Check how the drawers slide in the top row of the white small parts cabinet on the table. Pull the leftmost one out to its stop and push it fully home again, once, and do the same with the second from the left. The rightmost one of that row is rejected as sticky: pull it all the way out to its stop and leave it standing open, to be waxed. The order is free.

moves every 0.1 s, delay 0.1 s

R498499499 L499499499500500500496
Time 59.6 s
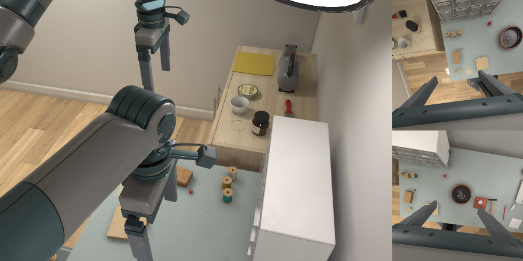C543 R484637333500600500476500403128e432574265 L473635448500600500476500403128e420553513

L503501498500500499500
L511506497499500497489
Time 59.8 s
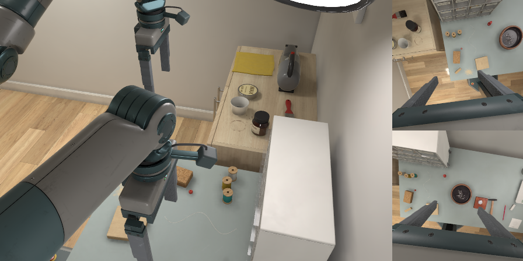C543 R484637333500600500476500403128e432574265 L474635448500600500476500403124e420553513

L525514496498500493500
L541522494497500489488
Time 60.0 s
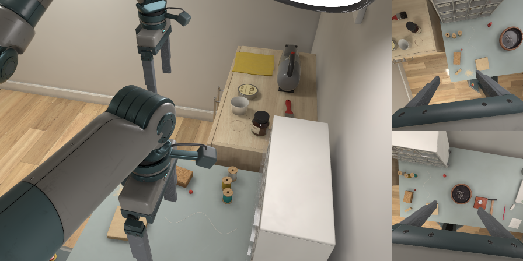C543 R484637333500600500476500403128e432574265 L476637447501600499476500403113e421553512

L553528493497500485500
L559531491496500483489
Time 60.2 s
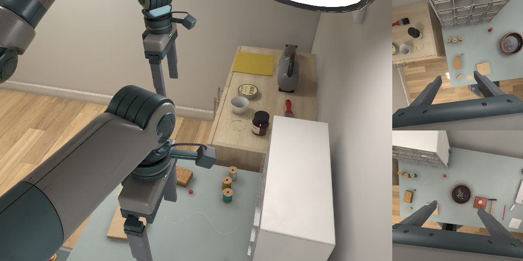C543 R484637333500600500476500403128e432574265 L482640447507600498476500403101e423554512

L561532491496500483500
L561532491496500483490
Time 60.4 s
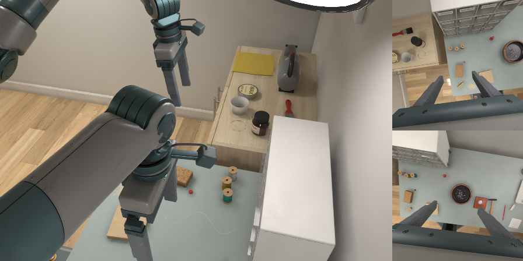C543 R484637333500600500476500403128e432574265 L495647445518598495476500403090e428557509

L561532491496500482500e528518489
L561532490496500482500
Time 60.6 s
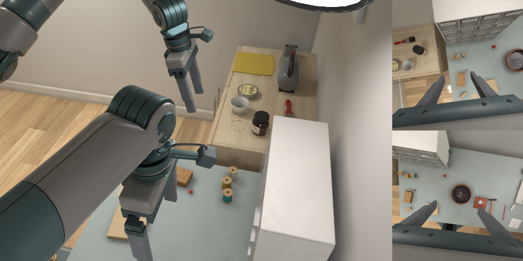C543 R484637333500600500476500403128e432574265 L505653444527596494476500403080e432559507

L561532490496500482500
L561532490496500482500
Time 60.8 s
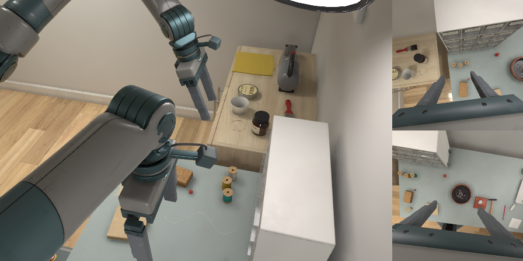C543 R484637333500600500476500403128e432574265 L512657443533594492476500403080e435560506

L558531490496501483500
L553529490496501484500
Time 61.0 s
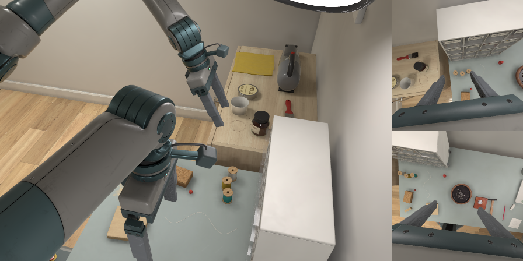C543 R484637333500600500476500403128e432574265 L522662441542590490477501403080e439563504

L544524491496500486500
L532518493497500489500
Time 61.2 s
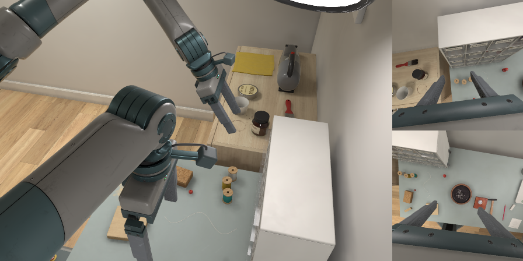C543 R484637333500600500476500403128e432574265 L531667440549587488476501403080e444566501

L520511495
L509505497499500496500
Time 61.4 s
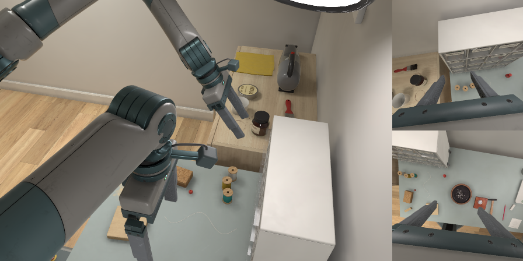C543 R484637333500600500476500403128e432574265 L537671439554583487476500403080e448571499

hold
L500498499
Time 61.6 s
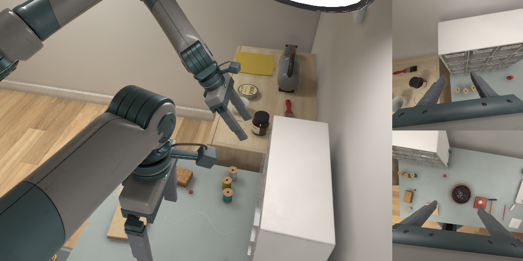C543 R484637333500600500476500403128e432574265 L538671438555583487476500403080e448571499

hold
hold
hold
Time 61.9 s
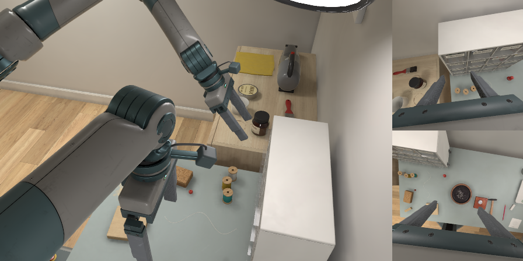C543 R484637333500600500476500403128e432574265 L538671438555582486476500403080e448572499

hold
L498498499
L497497499
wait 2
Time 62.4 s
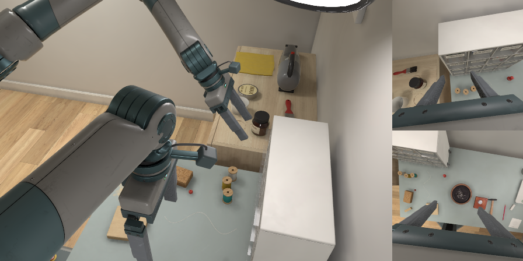C543 R484637333500600500476500403128e432574265 L538671438555582486476500403080e448572499

hold
L501500498
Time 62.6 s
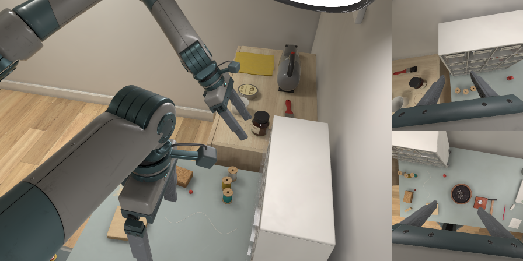C543 R484637333500600500476500403128e432574265 L538671438555582486476500403080e448572499

L511505496
L523510493
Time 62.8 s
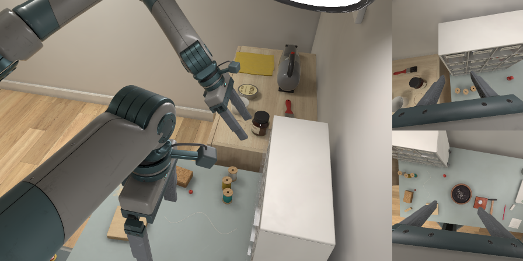C543 R484637333500600500476500403128e432574265 L538671438555582486476500403080e448572499

L532513491
L536513490
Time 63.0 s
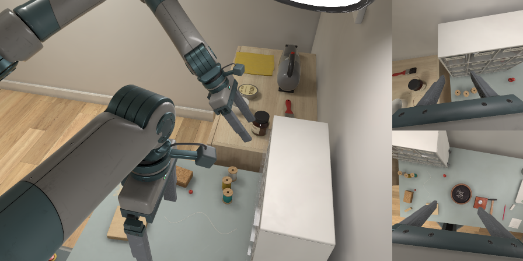C543 R483637333500600500476500403128e432574265 L542673437555582486476500403080e450572497

L531508491500500499500
L524504493
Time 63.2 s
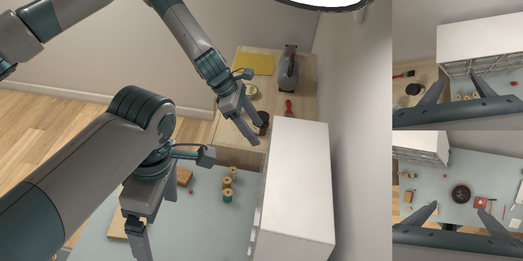C543 R484637333500600500476500403128e432574265 L549675436555582487476500403080e455573492

L513500496
hold
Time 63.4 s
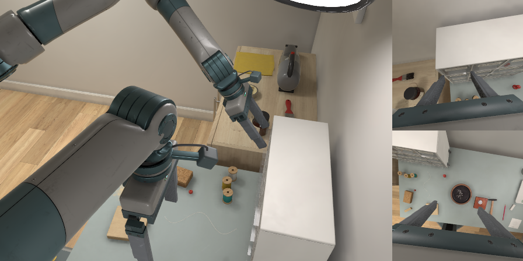C543 R484637333500600500476500403128e432574265 L553676435555582486476500403080e458574487

L501498499
L500498499500500500465
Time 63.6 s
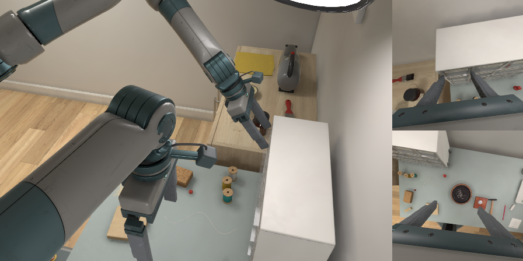C543 R484637333500600500476500403128e432574265 L553676435556582486476500403080e458574487

hold
hold
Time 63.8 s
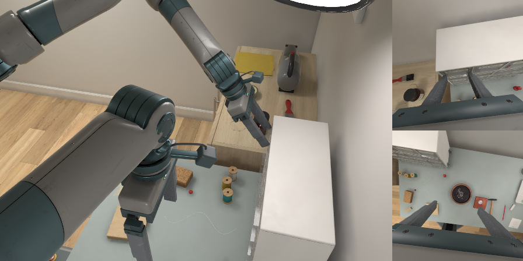C543 R484637333500600500476500403128e432574265 L554676434556582486476500403055e458574487

hold
L497498500
L489499502e497504506
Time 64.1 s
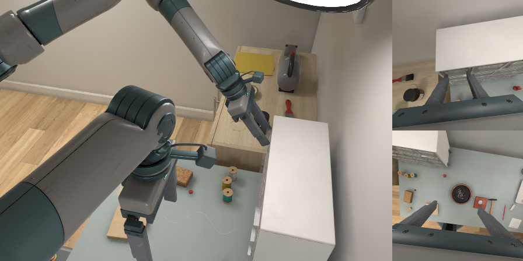C543 R484637333500600500476500403128e432574265 L554676434556582486476500403056e458574487

L478499504
L462499508
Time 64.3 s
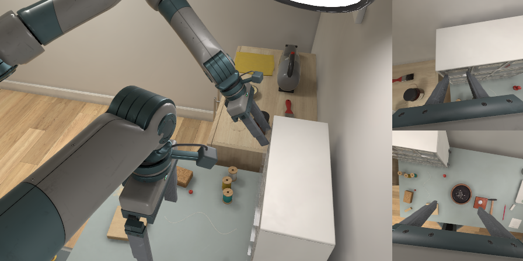C543 R484637333500600500476500403128e432574265 L552676435556582486476500403056e457574489

L449499512e478494527
L441499514e473494531
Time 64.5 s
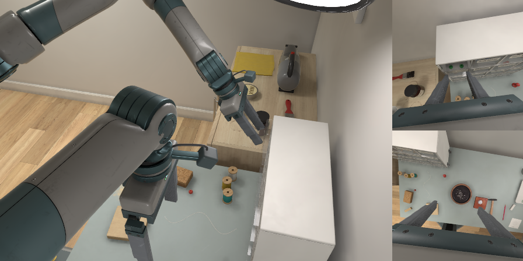C543 R484637333500600500476500403128e432574265 L545676437556582486476500403056e453574494

L439499514e471498533
L446499512e473503531
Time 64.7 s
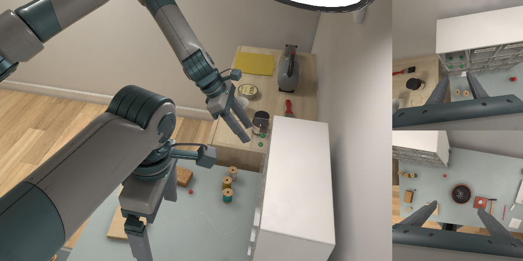C543 R484637333500600500476500403128e432574265 L535676439556581487476500403056e448574500

L455499509e478506525
L468499506e484505518
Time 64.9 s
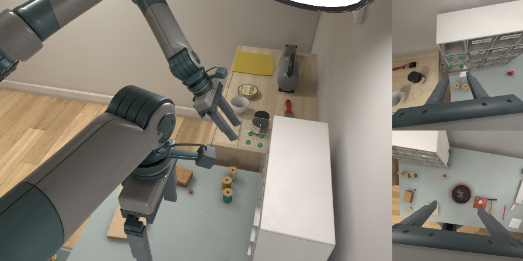C543 R484637333500600500476500403128e432574265 L527676441556582487476501403056e444575505

L478499504e490502510
hold
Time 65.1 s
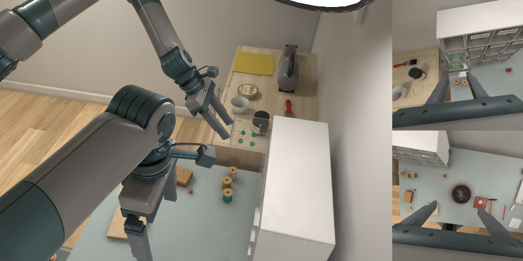C543 R484637333500600500476500403128e432574265 L523676442556582487476501403056e441575508

hold
L494499500
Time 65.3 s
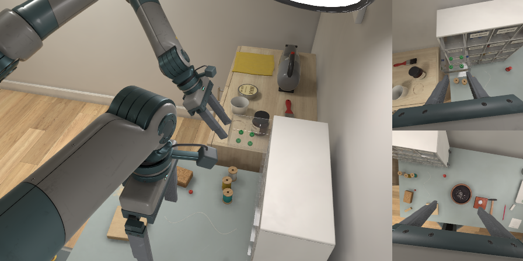C543 R484637333500600500476500403128e432574265 L523676442556582487476501403056e441575508

hold
hold
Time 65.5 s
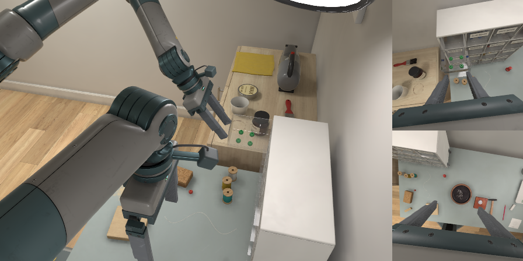C543 R484637333500600500476500403128e432574265 L523676442556582487476501403056e441575508

hold
R498499499 L505499497
L517499494
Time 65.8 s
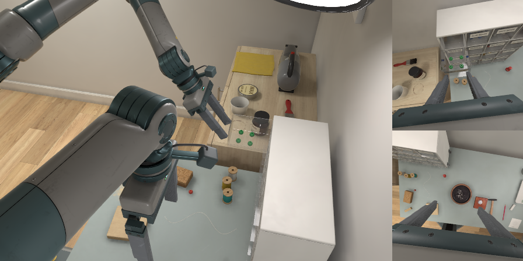C543 R484637333500600500476500403128e432574265 L523676442556582487476501403056e441575508

L535499490
R500500499 L550499487
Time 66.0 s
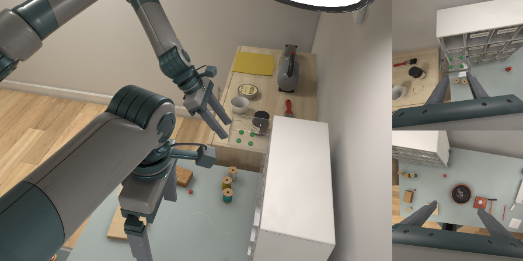C543 R483636333500600500476500403128e432574265 L526676441556582487476500403056e444574505

L558499485
L559499485
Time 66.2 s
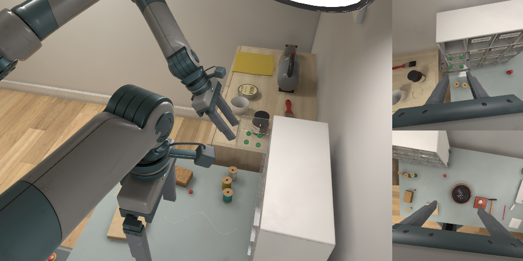C543 R483637333500600500476500403128e432574265 L532676440555582486476500403056e447573501

L551499487
L541499489
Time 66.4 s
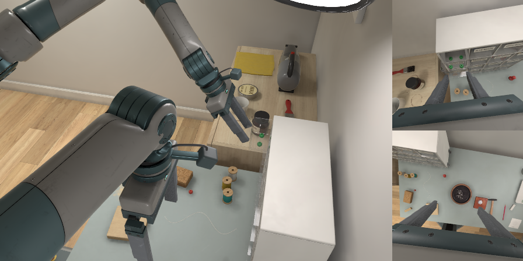C543 R484637333500600500476500403128e432574265 L542676437555582486476500403056e452571494

L529499492
L519499495
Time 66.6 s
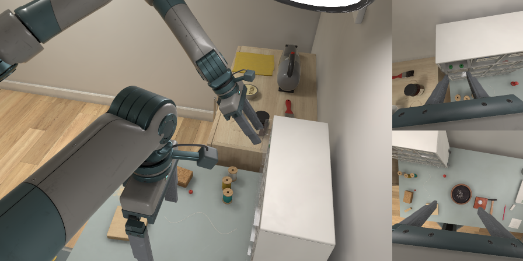C543 R484637333500600500476500403128e432574265 L549676435555582486476499403056e456570488

L511499497
hold
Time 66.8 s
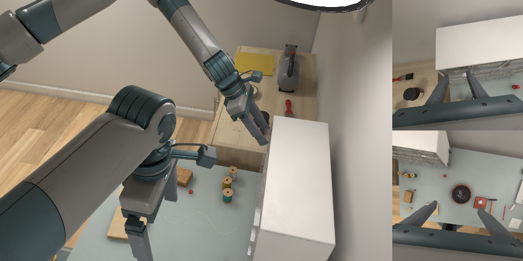C543 R484637333500600500476500403128e432574265 L553676434555582486476499403056e459571485

hold
hold
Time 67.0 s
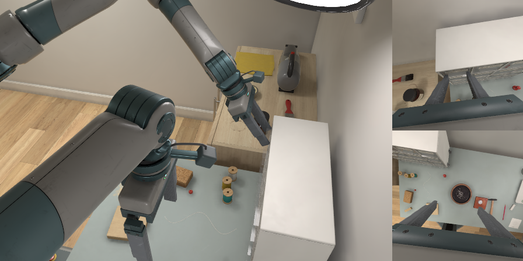C543 R483637333500600500476500403128e432574265 L554676434555582486476499403056e459571484

hold
L502499499501499499525
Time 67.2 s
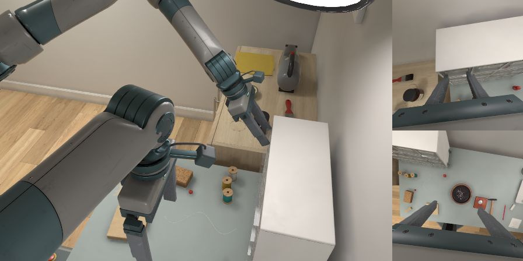C543 R483637333500600500476500403128e432574265 L554676434555582486476499403056e459571484

hold
hold
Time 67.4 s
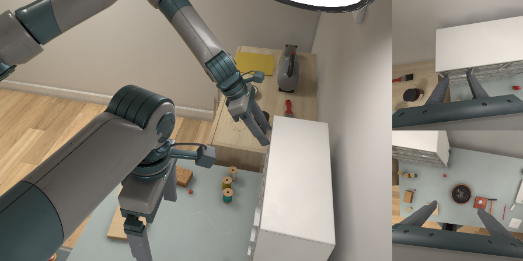C543 R484637333500600500476500403128e432574265 L554676435555582486476500403079e459571484

L501499497500500499500
L495499498
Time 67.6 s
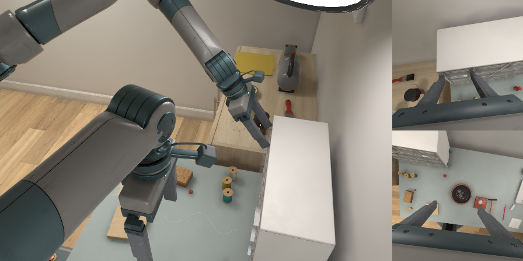C543 R484637333500600500476500403128e432574265 L554676435555582486476500403080e459571484

L484499501
L474499500
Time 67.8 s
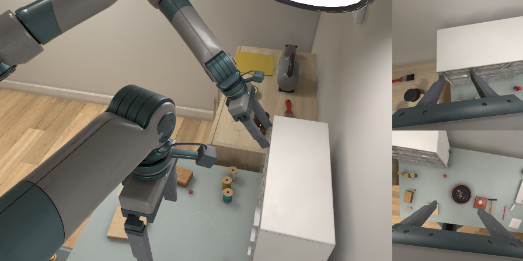C543 R484637333500600500476500403128e432574265 L554676435556582486476500403081e459571484

L468498497
L468498485
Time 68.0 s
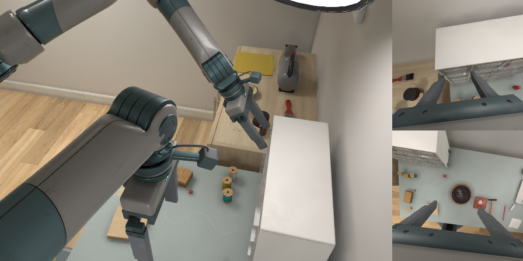C543 R484637332500600500476500403128e432574265 L551676435556582486476500403081e457571486

L470498470
R499499498 L477499457
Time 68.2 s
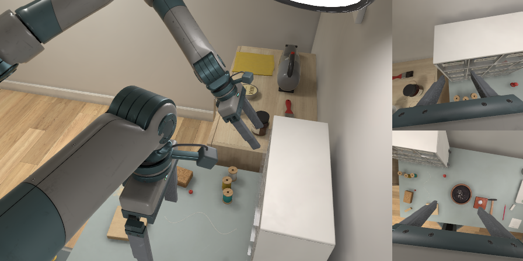C543 R484637333500600500476500403128e432574265 L546676434556582486476500403081e456571489

L485500448
R499500497 L497500450
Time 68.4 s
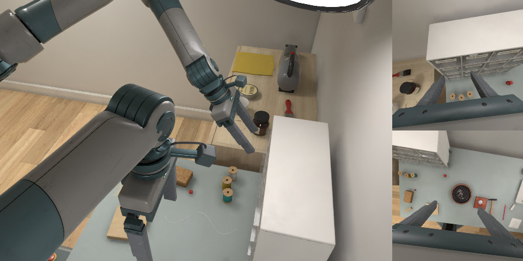C543 R484637333500600500476500403128e432574265 L542676428556581486476500403081e457571488

L509500456
R498499500 L517498468
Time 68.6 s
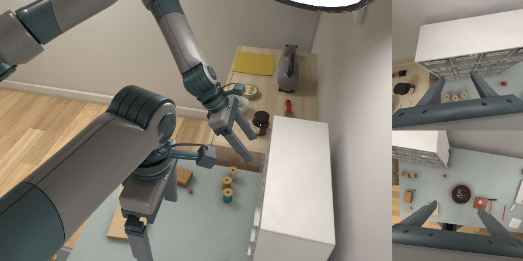C543 R484637333500600500476500403128e432574265 L541676419556582487477500403081e460571483

L519499480
L516498489
